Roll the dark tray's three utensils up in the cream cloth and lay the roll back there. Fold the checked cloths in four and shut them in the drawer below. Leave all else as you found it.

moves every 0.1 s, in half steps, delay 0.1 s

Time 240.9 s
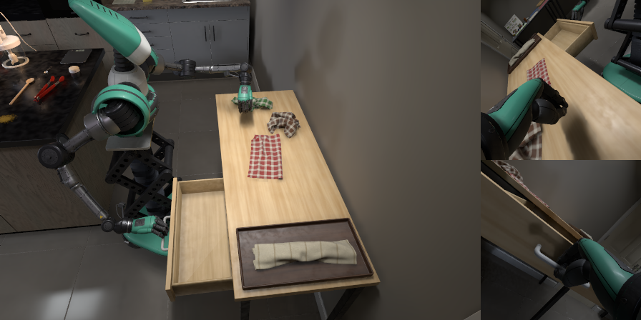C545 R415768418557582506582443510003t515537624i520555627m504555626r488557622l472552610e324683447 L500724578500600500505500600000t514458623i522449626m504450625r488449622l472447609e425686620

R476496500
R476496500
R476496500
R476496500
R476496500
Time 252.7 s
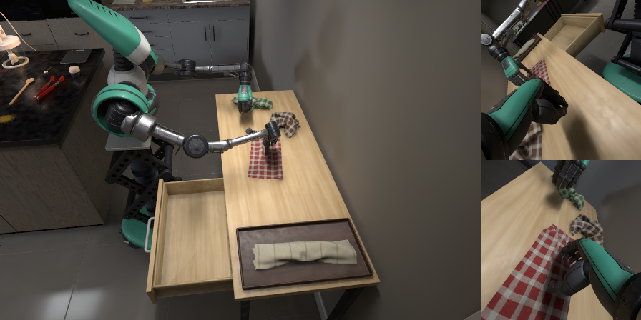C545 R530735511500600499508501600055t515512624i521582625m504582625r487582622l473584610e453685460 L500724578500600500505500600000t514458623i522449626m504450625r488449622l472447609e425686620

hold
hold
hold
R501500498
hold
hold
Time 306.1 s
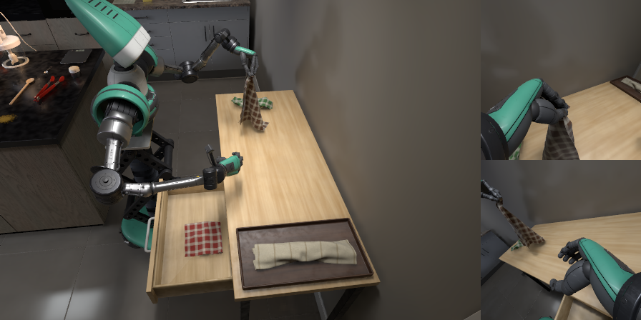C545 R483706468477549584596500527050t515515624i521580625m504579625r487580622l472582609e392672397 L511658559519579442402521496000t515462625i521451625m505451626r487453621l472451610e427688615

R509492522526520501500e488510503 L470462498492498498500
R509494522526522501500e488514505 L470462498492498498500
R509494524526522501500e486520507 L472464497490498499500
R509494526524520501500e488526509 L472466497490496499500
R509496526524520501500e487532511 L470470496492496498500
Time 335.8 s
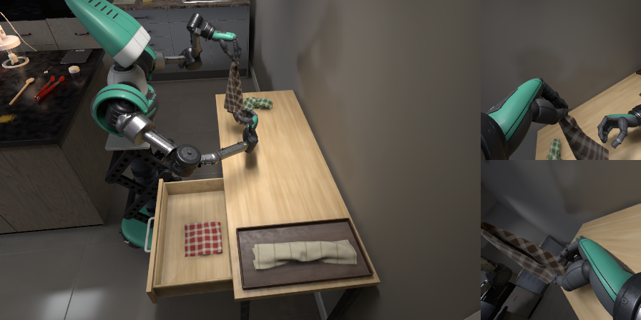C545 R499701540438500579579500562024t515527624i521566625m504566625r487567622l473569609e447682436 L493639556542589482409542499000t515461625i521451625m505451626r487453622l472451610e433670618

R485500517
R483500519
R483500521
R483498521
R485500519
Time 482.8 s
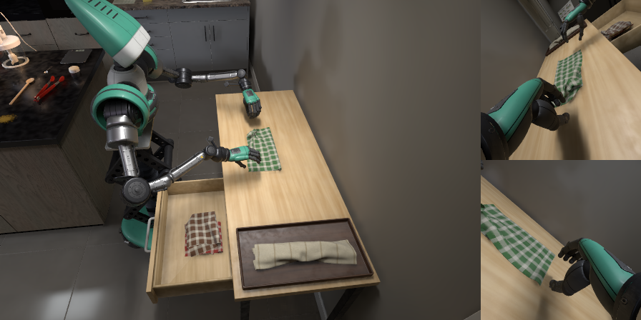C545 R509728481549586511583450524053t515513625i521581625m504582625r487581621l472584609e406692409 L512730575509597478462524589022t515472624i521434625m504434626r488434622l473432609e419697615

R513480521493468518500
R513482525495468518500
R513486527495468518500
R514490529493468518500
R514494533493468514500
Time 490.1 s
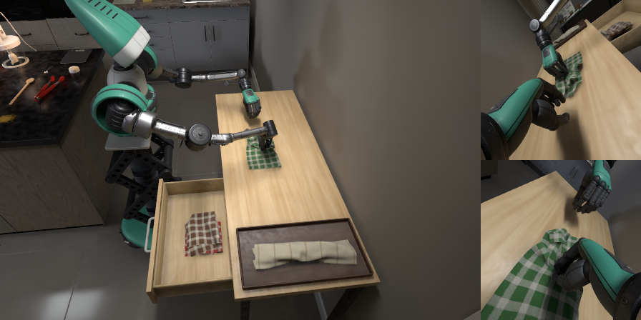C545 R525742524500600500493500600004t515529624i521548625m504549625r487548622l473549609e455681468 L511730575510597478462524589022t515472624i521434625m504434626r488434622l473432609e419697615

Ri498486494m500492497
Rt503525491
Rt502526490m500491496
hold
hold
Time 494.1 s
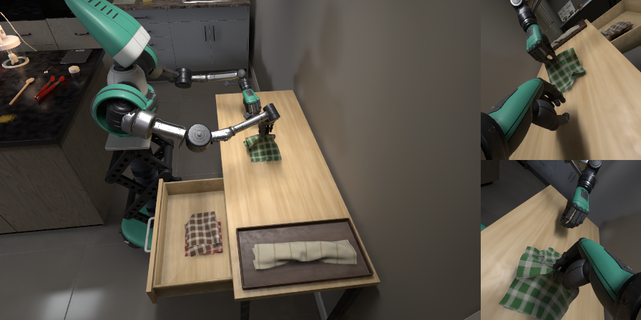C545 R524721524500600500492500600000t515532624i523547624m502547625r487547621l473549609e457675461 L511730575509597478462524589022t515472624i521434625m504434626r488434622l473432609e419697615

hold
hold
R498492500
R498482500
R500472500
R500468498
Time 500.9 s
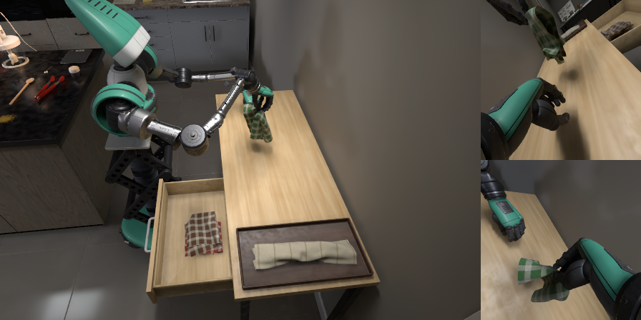C545 R521683525500600500580500561000t515533624i523547624m502547626r487547621l473549609e456664445 L511730575509597478462524589022t515472624i521434625m504434626r488434622l473432609e419697615

hold
hold
hold
hold
hold
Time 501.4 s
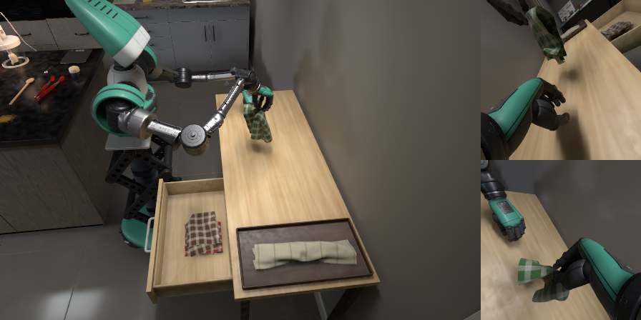C545 R521684525500600500579500561000t515533624i523547624m502547626r487547621l473549609e456664445 L511730575509597478462524589022t515472624i521434625m504434626r488434622l473432609e419697615

hold
hold
hold
hold
hold
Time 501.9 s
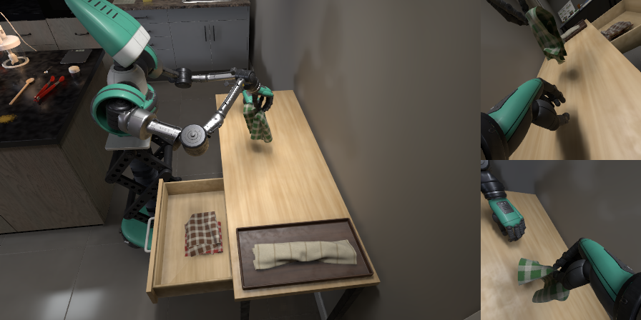C545 R521684525500600500579500561000t515533624i523547624m502547626r487547621l473549609e456664445 L512730575509597478462524589022t515472624i521434625m504434626r488434622l473432609e419697615

hold
hold
hold
R498500492498496500500 L500498502
R497500482498490500500 L498494504
R496502470498484502500 L496492508498498498500
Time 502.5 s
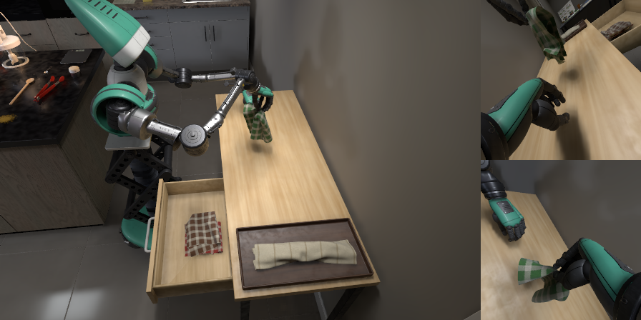C545 R520684525500600500579500562000t515533624i523547624m502547626r487547621l473549609e456664444 L512730575509597478462524589022t515472624i521434625m504434626r488434622l473432609e419697615

R496502464498480502500 L496490508
R496504460498478502500 L497492510498498500500
R496506462498478502500e491498476 L497490512498498500500
R496510462496478504500e491498478 L495492512
R494510464496478504500e491500480 L495490510498498498500
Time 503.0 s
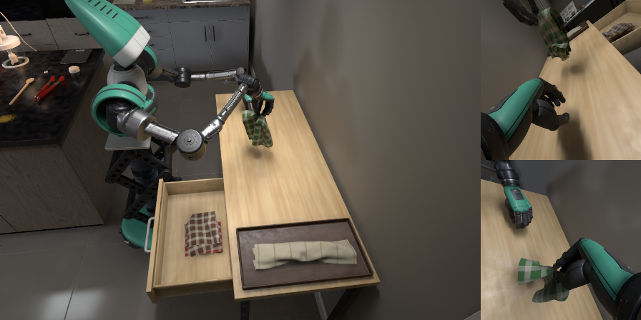C545 R520685516499600498567503574000t515533624i523547624m502547626r487547621l473549609e454665438 L511728578511597476460526588022t515472624i521434625m504434626r488434622l473432609e417697617

R494510466498478504500 L495490510
R494510466498478502500 L495490512498498500500
R494512466498478502500 L495490512498498500500
R494512466496478502500 L495492510
R494514466496476502500 L495492510498498498500
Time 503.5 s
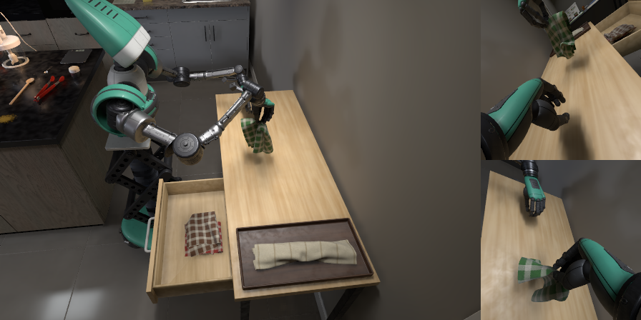C545 R519688507497600495551506586000t515533624i523547624m502547626r487547621l473549609e452666434 L509725581512596475459528587022t515472624i521434625m504434626r488434622l473432609e415697619

R494516466496476502500 L495492510
R494520464496478502500 L495490512498498500500
R494522464496478502500 L495490512498498500500
R494524466496476502500 L493490512498498498500
R492524468494476502500 L493492510498498498500
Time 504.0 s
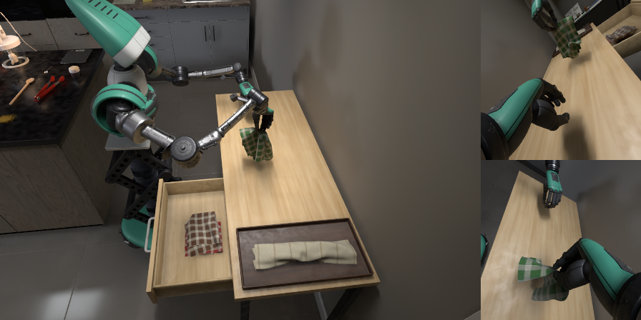C545 R517693498497600491532510594000t515533624i523547624m502547626r487547621l473549609e450667431 L508723583513596474458529586022t515472624i521434625m504434626r488434622l473432609e413697621

R493526474494478502500 L495492512498498500500
R495526480494478502500 L495492512498498500500
R496526492496482500500 L493490512498496498500
R496526504496488500500 L493492512
R497526514494494500500 L493492512498498500500
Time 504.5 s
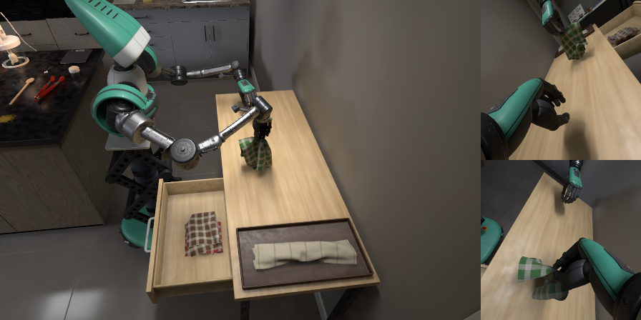C545 R516699492498599486513514598000t515533624i523547624m502547626r487547621l473549609e449669431 L507721586515595472456531584022t515472624i521434625m504434626r488434622l473432609e410697623

R497526522494496500500 L493492512498498500500
R497528528494498500500 L493492514498498498500
R498528532496498500500 L493492514498498498500
R498526534496498500500 L493492512496498500500
R498526534496498500500 L493492512496496500500
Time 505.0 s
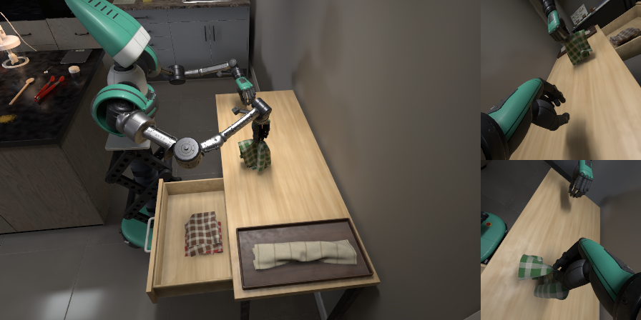C545 R515707497498598481509519598000t515533624i523547624m502547626r487547621l473549609e451671435 L505719590516594471455533583022t515472624i521434625m504434626r488434622l473432609e408697625

R498524532494498500500 L493492514
R498522532 L493494514498498498500
R498520532494500500500e509498522 L493494512498498498500
R498520532494500500500 L493494512498498498500
R500518534 L493492512498498498500
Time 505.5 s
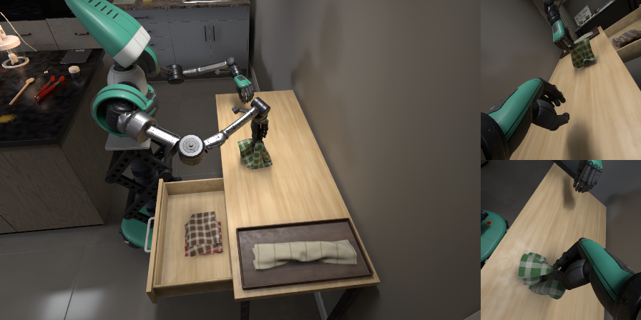C545 R515713505498597477508523597000t515533624i523547624m502547626r487547621l473549609e453673441 L503717593518593469454536581022t515472624i521434625m504434626r488434622l473432609e405697627

R500520534496500500500 L493492514498496498500
R498518534494500500500 L495492514
R498514534 L493494512498498500500
R500512536496500500500 L493496510496498500500
R500512536496500500500 L493496512
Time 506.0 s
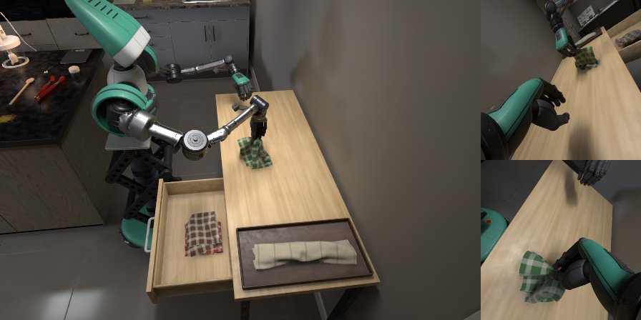C545 R514718514498596473508528596000t515533624i523547625m502547626r487547621l473549609e455673449 L501716596520593468452537579022t515472624i521434625m504434626r488434622l473432609e402697628

R498512536 L495494512498498498500
R498510536498500498500 L493494512
R498510536496500500500 L493496510498498498500
R500508536496500500500 L495494510
R500510536 L495496510498498500500
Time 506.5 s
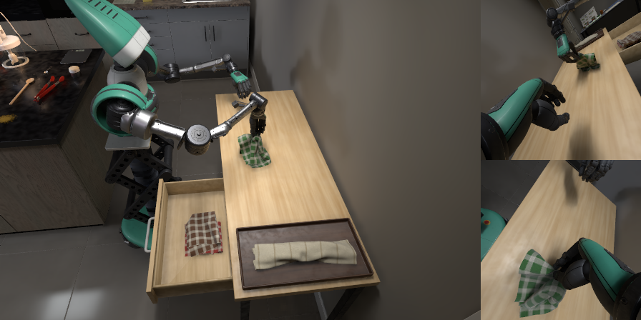C545 R514721523497595469508531595000t515533624i523547625m502547626r487547621l473549609e457673457 L500714599521592467451540578022t515472624i521434625m504434626r488434622l473432609e399697630

R500510538498500500500 L495496512498496500500
R498510538496500500500 L495498510
R498508538 L497496510498498498500
R498508536498500498500 L497496510
R500508536 L496496508500498500500
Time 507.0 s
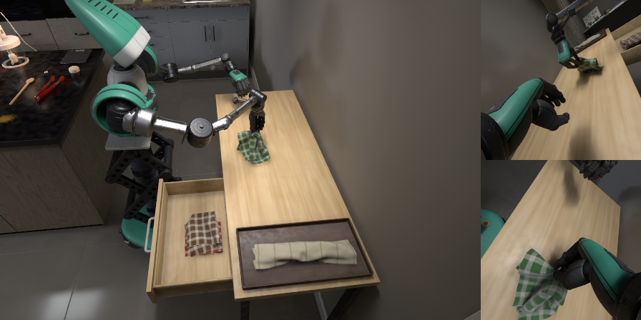C545 R514723532497594467508533594000t515533624i523547625m502547626r487547621l473549609e458673467 L498714602523591466450541576022t515472624i521434625m504434626r488434622l473432609e397697630

R500508536498500500500 L496496508500498500500
R500508536 L496496508500496500500
R498508538498500500500 L496496508
R498508536498500498500 L496496508498498498500
R500506530
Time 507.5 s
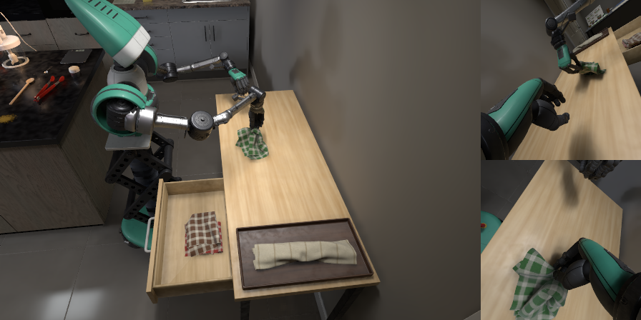C545 R513726542497594465508535593000t515533624i523547625m502547626r487547621l473549609e458672477 L498713604524591466448542575022t515472624i521434625m504434626r488434622l473432609e396697631

R499504520498500500500 L498500504
hold
R500500502
hold
hold
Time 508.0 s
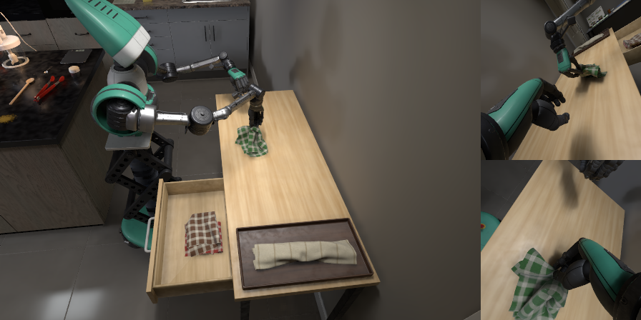C545 R513727547497593464508536593000t515533624i523547625m502547626r487547621l473549609e457671483 L497713605525590465448543574022t515472624i521434625m504434626r488434622l473432609e395697631

hold
R500498498
R500490496502502500500
R499480490506504500500
R499468486508506500500e508494460
R501460480510508499500 L500498498
R501456480510508497500
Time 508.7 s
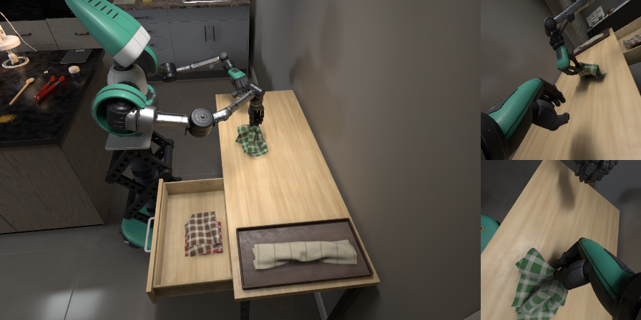C545 R513723545497594467510533594000t515533624i523547625m502547626r487547621l473549609e458671478 L497713605525590465448543574022t515472624i521434625m504434626r488434622l473432609e395697632

R501456478510508497500
R499458478510508499500
R501458478510510499500
R501460476510512499500
R501460474510514497500
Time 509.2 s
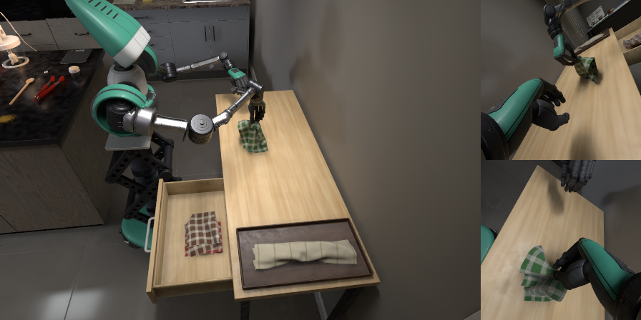C545 R513714541496597475517525595000t515533624i523547625m502547626r487547621l473549609e459670467 L497712605525590465448543574022t515472624i521434625m504434626r488434622l473432609e395697632

R503462472508514498500
R503462472508514498500
R503460472510514497500
R503460474510514497500
R503460476508516498500
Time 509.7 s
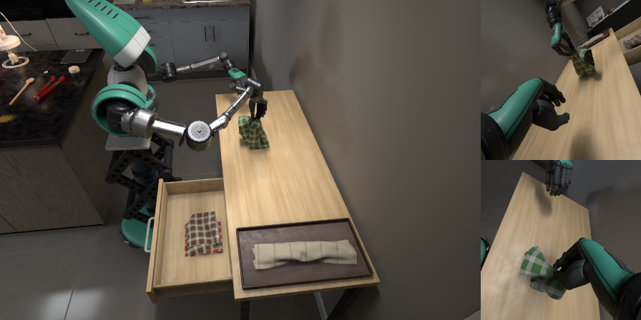C545 R514703534496599485530515594000t515533624i523547624m502547626r487547621l473549609e458670456 L497712605525590465448543574022t515472624i521434625m504434626r488434622l473432609e395697632

R503460478508516498500
R503458480508516498500e494486470
R503458482508518498500
R503456484508518496500
R503456484506518496500
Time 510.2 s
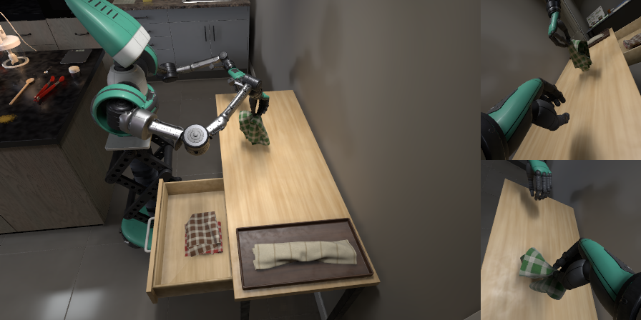C545 R515693529497600492542508590000t515533624i523547624m502547626r487547621l473549609e457667448 L497712605525590465448543574022t515472624i521434625m504434626r488434622l473432609e395697632

R505456486506518496500
R503458488506518496500
R504464492506516498500
R502472494504510498500
hold
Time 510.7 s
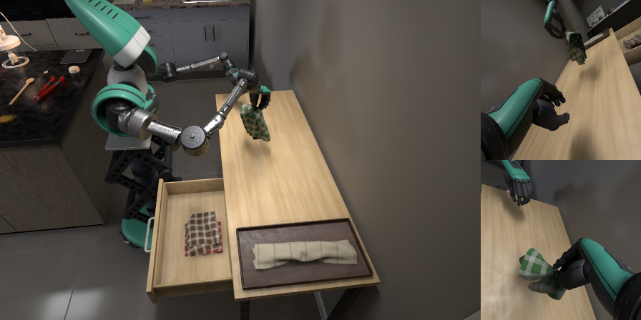C545 R516682525500600499558501582000t515533624i523547624m502547626r487547621l473549609e456665444 L497712605525590465448543574022t515472624i521434625m504434626r488434622l473432609e395697631

R500496498500502500500
R500500500
hold
hold
hold
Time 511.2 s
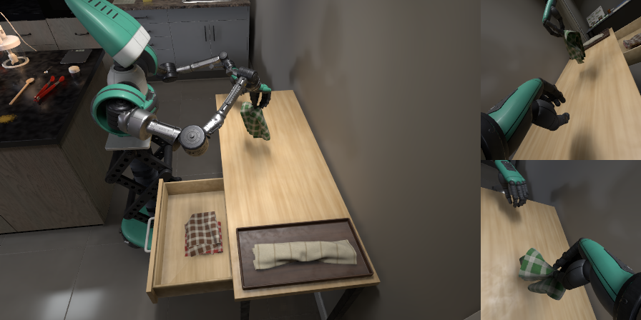C545 R517680525500600500560500580000t515533624i523547624m502547626r487547621l473549609e456664444 L497712605525590465448543574022t515472624i521434625m504434626r488434622l473432609e395697631

hold
hold
hold
hold
R500496500 L500498498496496506500t500502500i500499500m500499500r500499500l500498500
R500492502500502500500 L500496498491492512500t500504500i500496500m500496500r500496500l500496500
